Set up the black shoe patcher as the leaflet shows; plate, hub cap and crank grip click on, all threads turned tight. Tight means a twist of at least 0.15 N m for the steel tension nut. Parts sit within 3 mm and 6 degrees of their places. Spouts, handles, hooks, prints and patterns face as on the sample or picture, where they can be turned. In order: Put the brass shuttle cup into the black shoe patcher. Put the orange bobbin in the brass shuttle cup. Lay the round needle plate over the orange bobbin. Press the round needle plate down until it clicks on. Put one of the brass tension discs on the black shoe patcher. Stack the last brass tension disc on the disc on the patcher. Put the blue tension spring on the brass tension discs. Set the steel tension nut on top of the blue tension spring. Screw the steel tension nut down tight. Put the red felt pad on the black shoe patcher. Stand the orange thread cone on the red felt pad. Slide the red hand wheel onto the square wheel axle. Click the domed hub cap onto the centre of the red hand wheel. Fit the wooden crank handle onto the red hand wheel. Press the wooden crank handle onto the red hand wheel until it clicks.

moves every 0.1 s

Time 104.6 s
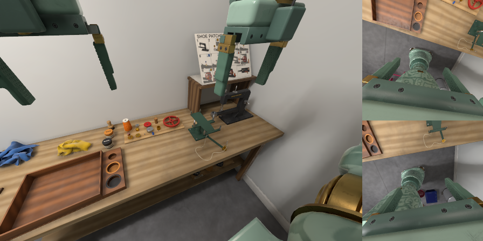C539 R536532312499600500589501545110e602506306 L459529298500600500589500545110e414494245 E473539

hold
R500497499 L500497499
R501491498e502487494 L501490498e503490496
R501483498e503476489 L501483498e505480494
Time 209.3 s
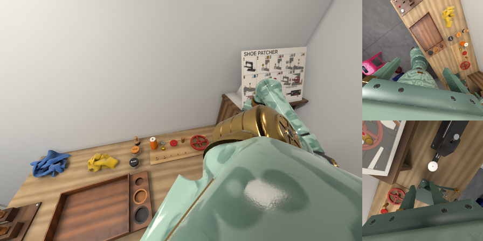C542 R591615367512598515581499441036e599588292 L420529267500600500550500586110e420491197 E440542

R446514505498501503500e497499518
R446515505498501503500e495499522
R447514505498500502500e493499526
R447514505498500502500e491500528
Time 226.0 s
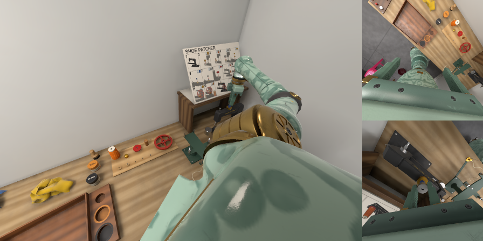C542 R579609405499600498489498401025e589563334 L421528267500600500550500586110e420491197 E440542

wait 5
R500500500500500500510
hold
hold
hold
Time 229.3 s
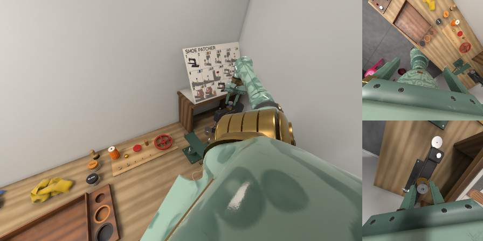C542 R579609405499600497403500526035e582574336 L421528267500600500550500586110e420491197 E440542

R500500500502446501500
R501500499501460500500e501500500
R500500499500482500500
R500499500
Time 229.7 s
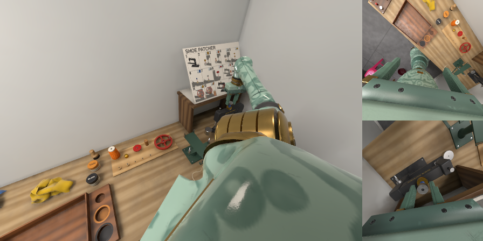C542 R579609404500600497402499479035e583574336 L421528267500600500550500586110e420491197 E440542

hold
R500499500500501500465
hold
hold
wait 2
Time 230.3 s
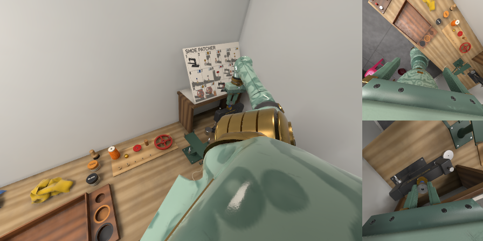C542 R579609405500600497402499480024e583574336 L421528267500600500550500586110e420491197 E440542

R501499499500514500500
R501499499500537500500
R501499499499551499500
R501499500498555499500
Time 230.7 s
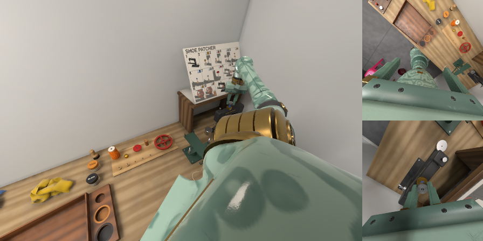C542 R579609405499600498404500526024e585572335 L421528267500600500550500586110e420491197 E440542

R500499500498555499500
R500499500499555498500
R501499500499554498500
R501499500498554499500
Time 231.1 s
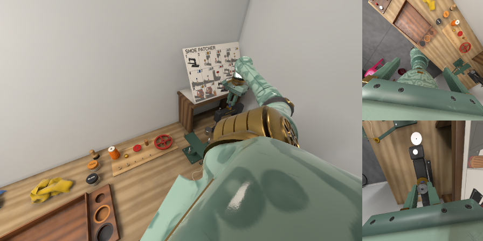C542 R579609405499600498455501589024e587568334 L421528267500600500550500586110e420491197 E440542

R500499500498555499500
R500499500498555499500
R500499500498555499500e500496502
R500499500498555499500
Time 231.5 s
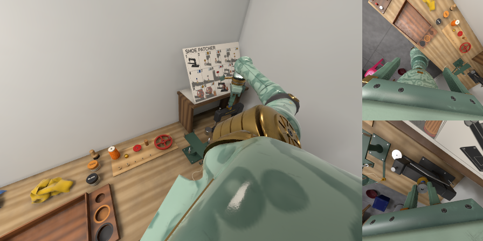C542 R579610404499600498537502593024e589565334 L421528267500600500550500586110e420491197 E440542

R500499501499554499500e499500501
R500499501499554499500e498502501
R500499501499555499500
R501499501499555499500e499500501
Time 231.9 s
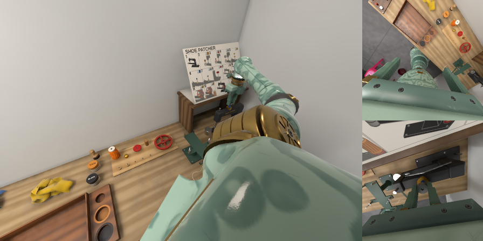C542 R579610405500600498594501535024e589565334 L421529267500600500550500586110e420491197 E440542

R501499500499555499500
R501499500499555499500e499502500
R501499500499554499500
R501499500499554499500e499501501
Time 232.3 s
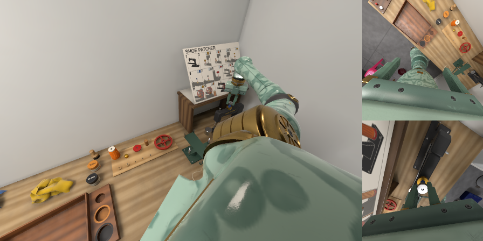C542 R579610404499600498589500454023e589565334 L421529267500600500550500586110e420491197 E440542

R501499500499555499500
R501499500498555499500e499499502
R501500500498555498500e498501502
R501500500498554498500
